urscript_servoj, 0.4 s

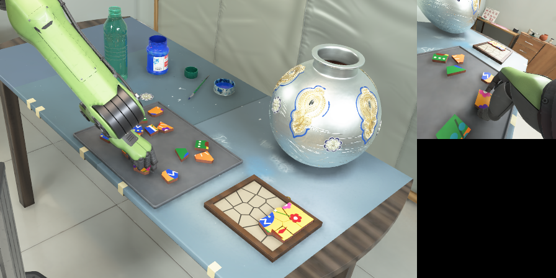R joints -41 37 110 -93 157, 134 -454 21, 17 -18 -97, -69 -73 1, 27, tips 15 18 124, 15 75 125, 6 44 64, -10 41 57. Torso joints 774. Base. Camera -1000 -332 932, 79 -21 -58, -20 -98 8
servoj([-0.7105, 0.6521, 1.9236, -1.6303, 2.7412])
rq_move(183)
set_thumb([0.015, 0.018, 0.124])
set_index([0.015, 0.075, 0.125])
set_middle([0.006, 0.044, 0.064])
set_ring([-0.010, 0.041, 0.057])
set_torso([0.774])
set_base([0.000, 0.000, 0.0000])

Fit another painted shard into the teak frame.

servoj([-0.7177, 0.6607, 1.9521, -1.6598, 2.7497])
rq_move(223)
set_thumb([0.015, 0.030, 0.122])
set_index([0.016, 0.063, 0.123])
set_middle([0.006, 0.045, 0.063])
set_ring([-0.010, 0.043, 0.056])
set_base([0.000, 0.000, 0.0002])
